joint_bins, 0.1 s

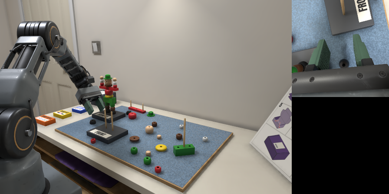R joints -38 42 83 -30 88 -38, 469 198 94, -6 -68 -73, -100 8 1, 46. Torso joints 424. Base. Camera -64 -521 382, 75 61 -26, 63 -78 -2

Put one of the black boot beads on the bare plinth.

123 138 119 123 130 125 126 128 128 128 128
